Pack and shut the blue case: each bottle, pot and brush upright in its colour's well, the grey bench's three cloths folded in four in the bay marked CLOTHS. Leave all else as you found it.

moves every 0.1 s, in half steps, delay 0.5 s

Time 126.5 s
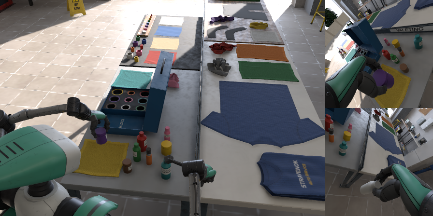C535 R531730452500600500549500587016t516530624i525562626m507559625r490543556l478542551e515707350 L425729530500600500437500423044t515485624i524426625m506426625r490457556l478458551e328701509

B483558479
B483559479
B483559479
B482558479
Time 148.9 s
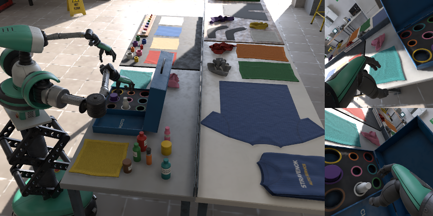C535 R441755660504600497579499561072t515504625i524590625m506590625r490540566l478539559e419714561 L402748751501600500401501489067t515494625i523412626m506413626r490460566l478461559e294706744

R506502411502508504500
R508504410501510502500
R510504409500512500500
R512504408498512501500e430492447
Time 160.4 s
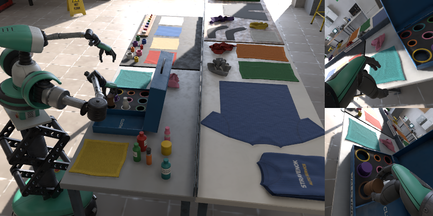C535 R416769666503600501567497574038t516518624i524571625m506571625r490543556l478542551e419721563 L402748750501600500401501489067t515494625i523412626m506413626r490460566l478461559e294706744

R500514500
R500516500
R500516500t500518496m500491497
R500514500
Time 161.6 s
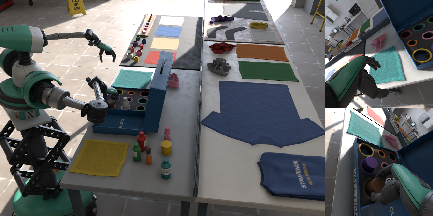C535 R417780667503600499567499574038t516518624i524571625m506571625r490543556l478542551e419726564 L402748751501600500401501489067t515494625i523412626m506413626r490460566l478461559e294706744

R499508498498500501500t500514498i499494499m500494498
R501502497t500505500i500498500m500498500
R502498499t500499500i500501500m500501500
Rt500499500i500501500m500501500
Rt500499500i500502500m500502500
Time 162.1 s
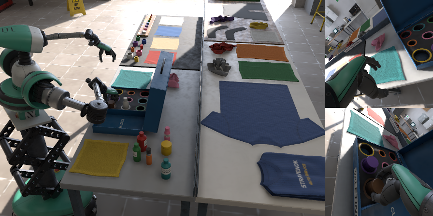C535 R417781667503600500567498574038t515517624i524570625m506571625r490543556l478542551e419726564 L402748750501600500401501489067t515494625i523412626m506413626r490460566l478461559e294706744

Rt500498500i500503500m500502500
Rt500495500i500507500m500507500r500499501l500499501
Rt500491500i500512500m500512500r500499502l500500503
Rt500494500r500500505l500499504
Rt500498500r500499504l501498506
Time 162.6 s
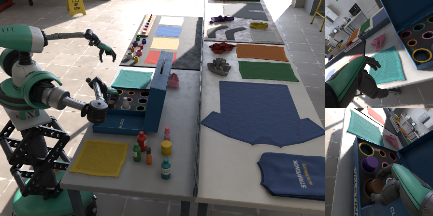C535 R417780667503600499567499574043t516515624i524572625m506572625r490543556l478542551e419726564 L402748751501600500401501489067t515494625i523412626m506413626r490460566l478461559e294706744

Rr500499507
Ri500501500l501499502
Rr500499504l500500502
R499498498t500498500i500503500m500502500r500500502
R499490498t500492500i500508500m500508500
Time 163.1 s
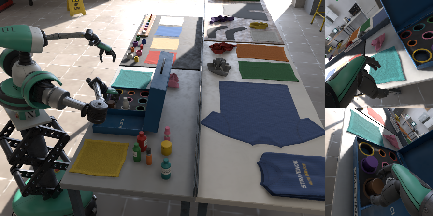C535 R417780667503600499567499574061t515508624i524583625m506583625r490542558l478542553e419726564 L402748751501600500401501489067t515494625i523412626m506413626r490460566l478461559e294706744

R498478501t500489500i500511500m500511500
R498466501l501499501
R498454501
R500438500e506472499
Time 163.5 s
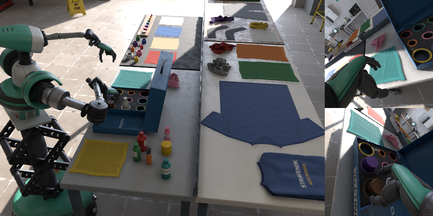C535 R417780666503600499567499574062t515508624i524585625m506585625r490540565l478540558e419726564 L402748751501600500401501489067t515494625i523412626m506413626r490460566l478461559e294706744

R503428496e506464499
R511422481500502500500
R520426464500504500500
R533448444500508500500
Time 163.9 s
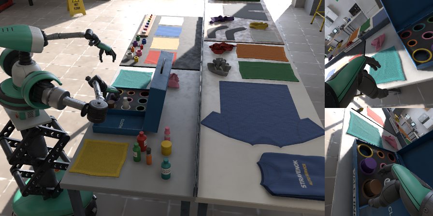C535 R417776666503600499567499574082t515498624i524595625m506595625r490541566l478540559e419724564 L402748751501600500401501489067t515494625i523412626m506413626r490460566l478461559e294706744

R542474429501512502500
R546490420501514502500
R548496420499512503500
R548500420499512503500
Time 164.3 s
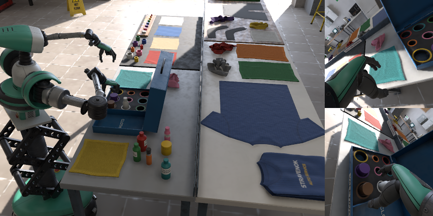C535 R418762665503600499568499574084t515497624i524596625m506596625r490541566l479539560e420718562 L402749751501600500401501489067t515494625i523412626m506413626r490460566l478461559e294706744

R549500421501514502500
R546498420501514502500
R545496417500512500500
R542496416500514500500
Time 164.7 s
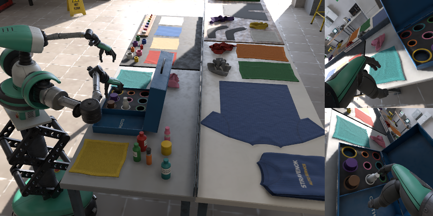C535 R426754651502600500573498568085t515497624i524596625m506596625r490541566l479539560e414713548 L402748750501600500401501489067t515494625i523412626m506413626r490460566l478461559e294706744

R540494417500514500500
R538492416500514500500
R535492415500514500500e446492466
R532492414498516501500e448494469
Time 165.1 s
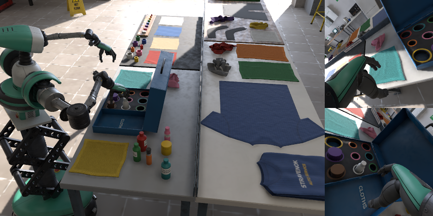C535 R436754634500600500579500561085t515497624i524596625m506596625r490541566l479539560e403710533 L402748751501600500401501489067t515494625i523412626m506413626r490460566l478461559e294706744

R532490414500516500500
R532492414500514500500
R535490415500514500500
R538492416498516501500
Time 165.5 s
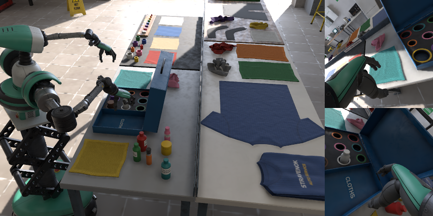C535 R445753615500600500585499553085t515497624i524596625m506596625r490541566l479539560e390705523 L402748751501600500401501489067t515494625i523412626m506413626r490460566l478461559e294706744

R544494419498516501500
R556500431500514500500e500504500
R568506443500512500500e515510504
R580512458499508498500
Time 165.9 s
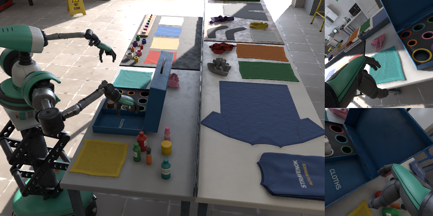C535 R452751596500600500590499543085t515497624i524596625m506596625r490541566l479539560e379703517 L402748750501600500401501489067t515494625i523412626m506413626r490460566l478461559e294706744

R586516472499506498500
R589518482499506498500
R590520488
R590520488499504498500
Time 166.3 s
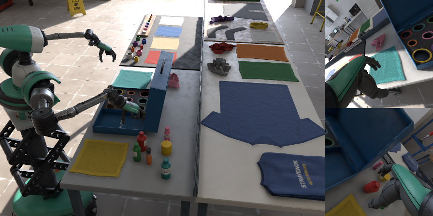C535 R462750579500600500595500532085t515497624i524596625m506596625r490541566l479539560e374702515 L402748750501600500401501489067t515494625i523412626m506413626r490460566l478461559e294706744

R590522488499506498500
R584526491499506498500
R574532493499504498500
R547542496
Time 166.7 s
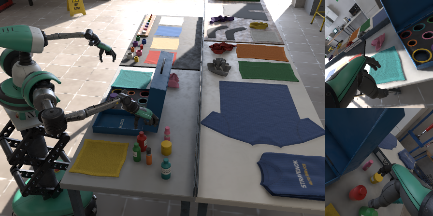C535 R480754572500600500596500527085t515497624i524596625m506596625r490541566l479539560e384704519 L402748750501600500401501489067t515494625i523412626m506413626r490460566l478461559e294706744

R519548498499502498500
R504540500
R501526502
R500512500
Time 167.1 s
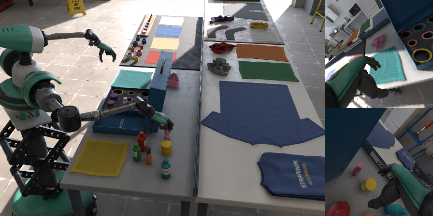C535 R499759569500600500597500524085t515497624i524596625m506596625r490541566l479539560e398708528 L402748750501600500401501489067t515494625i523412626m506413626r490460566l478461559e294706744

R500504500
hold
hold
R498506501t500502500i500498500m500498500
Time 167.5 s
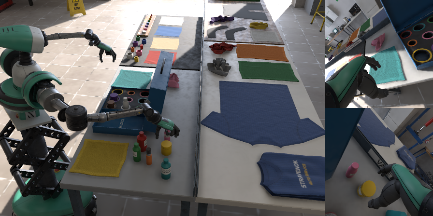C535 R505768569500600500597500522085t515497624i524596625m506596625r490541566l479539560e402711533 L402748751501600500401501489067t515494625i523412626m506413626r490460566l478461559e294706744

R498514501t500505501m500497501l500500499
R498524501t500502500m500498500l500501500
R498532501l500501500
R498532501l500500501
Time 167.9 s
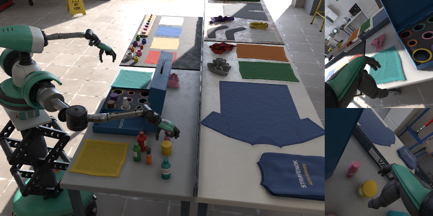C535 R505770569500600500597500522085t515497624i524596625m506596625r490541566l479539560e403711533 L402748751501600500401501489067t515494625i523412626m506413626r490460566l478461559e294706744

R498528501
R500524500
R500522500
R500520500l501500500
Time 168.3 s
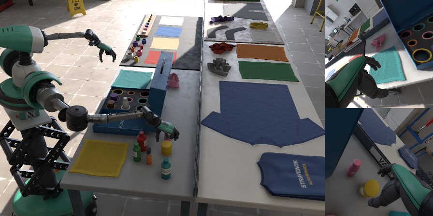C535 R505774569500600500597500522079t515500625i524594625m506594625r490541566l479539559e403712533 L402748751501600500401501489067t515494625i523412626m506413626r490460566l478461559e294706744

R497516499
R499508498
hold
hold
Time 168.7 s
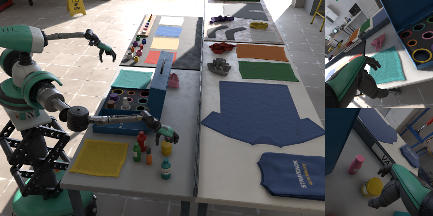C535 R505780569500600500597500522080t515499624i524594625m506594625r490541566l478539560e403713534 L402748750501600500401501489067t515494625i523412626m506413626r490460566l478461559e294706744

hold
Rt500505500i500495500m500495500
hold
Rt500505500i500495500m500495500
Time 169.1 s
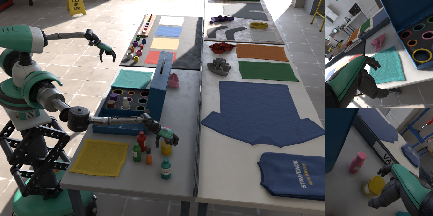C535 R505783569500600500597500522080t515499624i524594625m506594625r490541566l479539560e404713534 L402748751501600500401501489067t515494625i523412626m506413626r490460566l478461559e294706744

Rt500505500i500495500m500495500
Rt500505500i500495500m501495500
Rt500505500i500495500m501495500
Rt500505500i500495500m500495500
Rt500505500i500495500m500495500
Rt500504500i500495500m500495500
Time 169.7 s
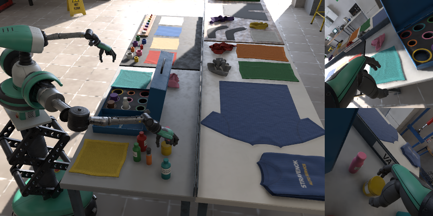C535 R505783569500600500597500522071t515504624i524590625m506589625r490541566l479539560e404713534 L402748751501600500401501489067t515494625i523412626m506413626r490460566l478461559e294706744

Rt500504500i500495500m500495500
Rt499500500i500499500m499500500
Rt500507500i500498500m500498500r500500499l500500499
Rt500514499i499495500m500495499r500500497l500500497
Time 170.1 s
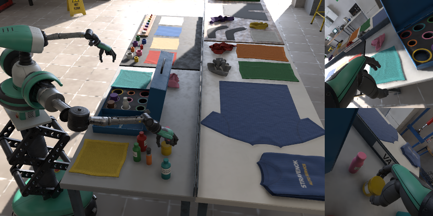C535 R505783569500600500597500522059t515510624i524583625m507583625r490541566l479539560e404713534 L402748751501600500401501489067t515494625i523412626m506413626r490460566l478461559e294706744

Rt501519497i499492499m500492498
Rt501517498r500500497l501500497
R500500500t501518498i499490499m500490498r500500497l501501497
hold
Rt501518497r500500497l500500498
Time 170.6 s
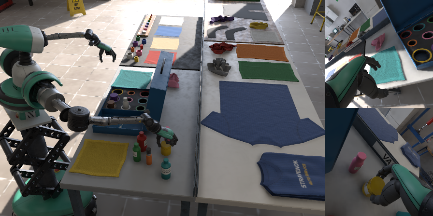C535 R505783569500600500597500522053t515512625i524580625m506580625r490541565l479539560e404713534 L402748751501600500401501489067t515494625i523412626m506413626r490460566l478461559e294706744

Rr500501497l500500498
R498494501
R498486501r500501497l500501498
R500472500 L498498501500498500500
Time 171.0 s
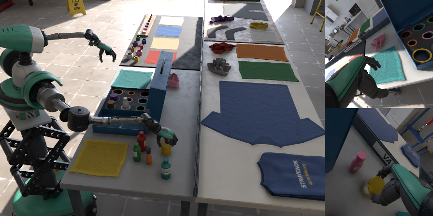C535 R505783569500600500597500522051t515514625i524579625m506580625r490540561l479540555e404713534 L402748751501600500401501489067t515494625i523412626m506413626r490460566l478461559e294706744

R500462500 L497498504
R498450501r499501499l500501499 L495498504
R498438501 L495496504500498500500
R500424500 L496496506
R500414500 L494496507500498500500
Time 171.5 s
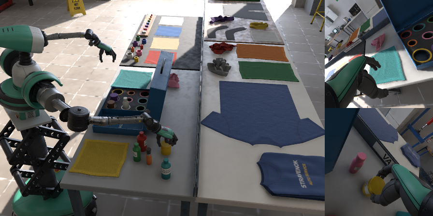C535 R505782569500600500597500522051t515514624i524579626m506580625r490541558l479540553e403713534 L402748750501600500401501489067t515494625i523412626m506413626r490460566l478461559e294706744

R495408503 L494498507500496500500
R484408503 L494498507
R462422505500498500500 L495496504500496500500
R437444508500496500500 L495496504
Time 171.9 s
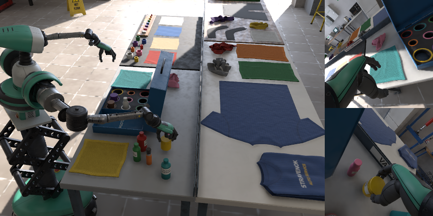C535 R505771569500600500597500522051t515514624i524579626m506580625r490542556l478541551e402711533 L402748751501600500401501488067t515494625i523412626m506413626r490460566l478461559e293706744

R418468510501494502500e447488454 L494496505500498500500
R408486512501494502500 L493496508500496500500
R407496513501494502500 L494496510
R404502512 L494496510500496500500
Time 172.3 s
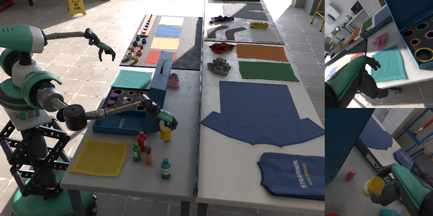C535 R504753569500600500598500522051t515514624i524579626m506579625r490542556l478542551e401709531 L401748753501600500401501486067t515494625i523412626m506413626r490460566l478461559e293706744

R406502516501496502500 L494496510500496500500
R406502520501494502500 L492494511500496500500
R411502531501492502500 L492494511500494500500
R420502547501492502500e468502489 L493494512500494500500
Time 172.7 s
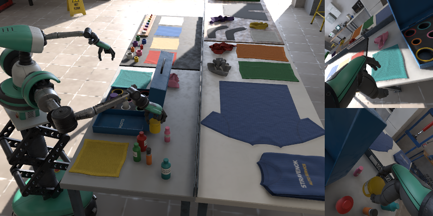C535 R488744571501600500597499525051t515514624i524579626m506579625r490542556l478542551e390706523 L400747754501600500401501483067t515494625i523412626m506413626r490460566l478461559e292706744

R432502563501492502500 L493494512501494502500
R447504576501490502500 L492494515500494500500
R457504582499490503500 L492494515500494500500
R459502586501490502500 L490494516500494500500
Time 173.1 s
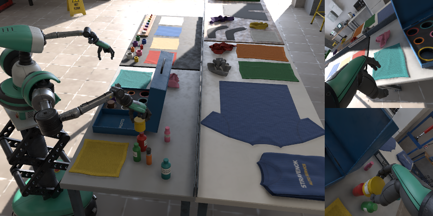C535 R465745575501600500596499529051t515514624i524579626m506579625r490542556l478542551e373703515 L398746757501600500402500480067t515494625i523412626m506413626r490460566l478461559e290705745

R462502587501490502500 L490492516500492500500
R462502587500490500500 L488492517500492500500
R462502587500490500500 L488492517500492500500
R463502586500490500500 L488492517500492500500
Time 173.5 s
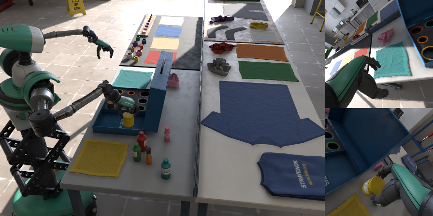C535 R453745587501600500594499535051t515514624i524579626m506579625r489542556l478542551e373703515 L397745759500600500403500476067t515494625i523412626m506413626r490460566l478461559e289705745

R463500586500490500500 L488492517500492500500
R462502584501490502500 L489492519500492500500
R462502584501490502500 L489492519500492500500
R463502586502490499500 L488492517501492502500
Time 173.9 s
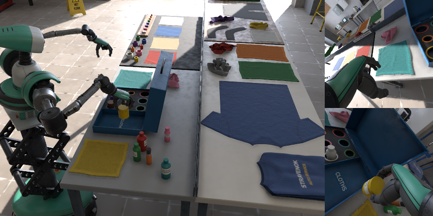C535 R445746606500600500591500542051t515514624i524579626m506579625r489542556l478542551e383704519 L395743763500600500404500471067t515494625i523412626m506413626r490460566l478461559e288705745

R462502587502490499500e561514573 L488492517501494502500
R463500586500490500500 L490492516500494500500
R469498588500492500500 L491492513500494500500
R473502588500492500500 L491494513500494500500
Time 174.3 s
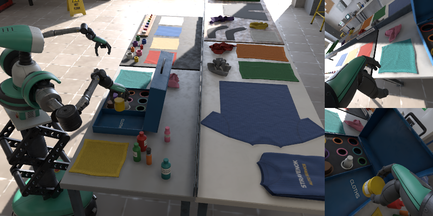C535 R437746624500600500588500548051t515514624i524579626m506579625r489542556l478542551e398707528 L392742766500600500406500465067t515494625i523412626m506413626r490460566l478461559e286704745

R478502590500494500500 L491494513500494500500
R486500593502496499500 L491494513500494500500
R491498593502496499500e524502597 L493494512500494500500
R493498592e517496596 L492494511500494500500
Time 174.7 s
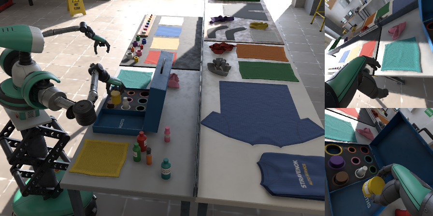C535 R429747643500600500584500554051t515514624i524579626m506579625r489542556l478542551e411711544 L390740770500600500408500460067t515494625i523412626m506413626r490460566l478461559e285704745

R494496594 L492494511500496500500
R494498594502498499500 L493496508500496500500
R495498593502496499500 L494496507500496500500
R497498592 L494496507500496500500
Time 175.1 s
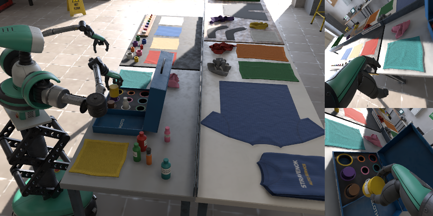C535 R424747663500600500581500558051t515514624i524579626m506579625r489542556l478542551e421714565 L388739773500600500410500456067t515494625i523412626m506413626r490460566l478461559e284703745

R496504590502498499500 L494496507500496500500
R495518587502498499500e481500577 L494496507
R498538570502498499500e482506560 L496496506500498500500
R500560542 L495496504500498500500
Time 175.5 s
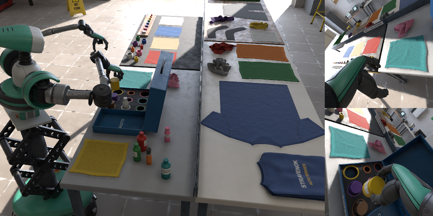C535 R423747683500600500580500559051t515514624i524579626m506579625r489542556l478542551e423714585 L387738775500600500412500453067t515494625i523412626m506413626r490460566l478461559e284703745

R501570515 L496498502500498500500
R501564502 L498496501500498500500
R501548497 L499496503
R499532498 L497498504500498500500
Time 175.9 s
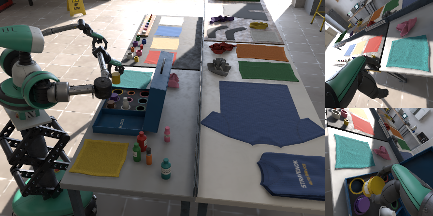C535 R422749703500600499579500561051t515514624i524579626m506579625r489542556l478542551e420714604 L386738777500600500413500451067t515494625i523412626m506413626r490460566l478461559e283703745

R500518500
hold
L499498498
hold
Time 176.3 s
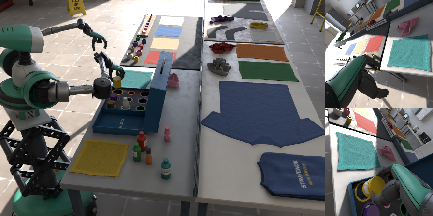C535 R422762709500600500579500561051t515514624i524579626m506579625r489542556l478542551e418719608 L385737778500600500414500449067t515494625i523412626m506413626r490460566l478461559e283703745

hold
hold
R499506498
R500514500
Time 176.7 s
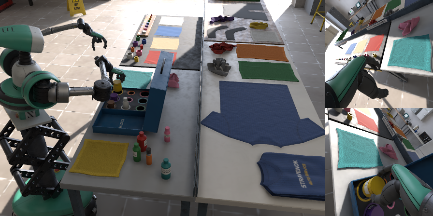C535 R422768709500600500579500561051t515514624i524579626m506579625r489542556l478542551e418722608 L385737778500600500414500448067t515494625i523412626m506413626r490460566l478461559e283702745

R500518500501500502500
R498516501
R499514498
R499514498
R500514500
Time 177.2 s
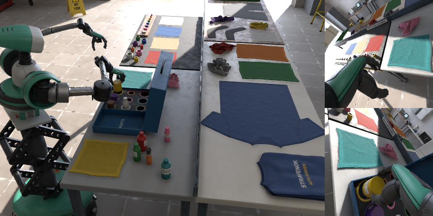C535 R422769709500600500579500561051t515514624i524579626m506579625r489542556l478542551e418722608 L385737778500600500414500448067t515494625i523412626m506413626r490460566l478461559e283702745

R500514500e501500502
R500514500
R500512500
R500512500
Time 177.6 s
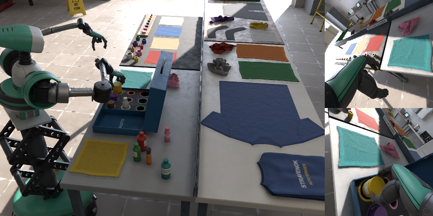C535 R422772709500600501579500561051t515514624i524579626m506579625r489542556l478542551e418724608 L385737778500600500414500448067t515494625i523412626m506413626r490460566l478461559e283702745

R499514498
R499514498
R500514500
R500514500
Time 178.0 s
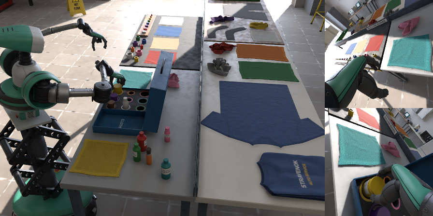C535 R422776709500600501579500561051t515513624i524579626m506579625r489542556l478542551e418725608 L385737778500600500414500448067t515494625i523412626m506413626r490460566l478461559e283703745

R500512500
R500506500
hold
hold
